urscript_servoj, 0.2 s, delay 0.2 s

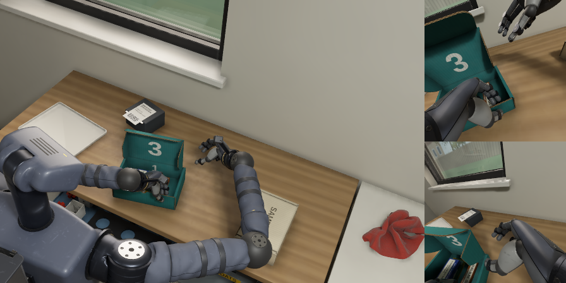R joints 74 54 -75 83 111 -39 23, 643 -186 957, -8 73 -68, 99 12 1, 50, tips 15 14 124, 24 79 125, 6 79 125, -10 40 66, -21 40 59. L joints 57 8 -75 102 20 -89 98, 508 -107 845, 6 -34 -94, -98 -18 0, 16, tips 15 -31 124, 24 -63 126, 7 -62 125, -10 -41 63, -22 -40 57. Torso joints 632. Base. Camera -457 -553 2160, 68 21 -70, 36 -93 8
servoj([1.2879, 0.9394, -1.3123, 1.4542, 1.9424, -0.6846, 0.4050]) # right
rq_move(123) # right
set_thumb([0.015, 0.014, 0.124]) # right
set_index([0.024, 0.079, 0.125]) # right
set_middle([0.006, 0.079, 0.125]) # right
set_ring([-0.010, 0.040, 0.066]) # right
set_little([-0.021, 0.040, 0.059]) # right
servoj([0.9918, 0.1460, -1.3114, 1.7825, 0.3479, -1.5537, 1.7073]) # left
rq_move(212) # left
set_thumb([0.015, -0.031, 0.124]) # left
set_index([0.024, -0.063, 0.126]) # left
set_middle([0.007, -0.062, 0.125]) # left
set_ring([-0.010, -0.041, 0.063]) # left
set_little([-0.022, -0.040, 0.057]) # left
set_torso([0.632])
set_base([0.000, 0.000, 0.0000])

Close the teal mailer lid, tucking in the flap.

servoj([1.4179, 0.8971, -1.3291, 1.4356, 1.9003, -0.7372, 0.3698]) # right
rq_move(113) # right
set_thumb([0.015, 0.013, 0.124]) # right
set_index([0.024, 0.081, 0.125]) # right
set_middle([0.006, 0.082, 0.125]) # right
set_ring([-0.010, 0.040, 0.065]) # right
set_little([-0.021, 0.040, 0.060]) # right
servoj([1.0769, 0.2873, -1.2515, 1.9668, 0.5191, -1.5668, 1.5384]) # left
rq_move(208) # left
set_thumb([0.015, -0.030, 0.125]) # left
set_index([0.023, -0.064, 0.126]) # left
set_middle([0.007, -0.063, 0.125]) # left
set_ring([-0.010, -0.040, 0.066]) # left
set_little([-0.021, -0.039, 0.060]) # left
set_base([0.000, 0.000, 0.0001])
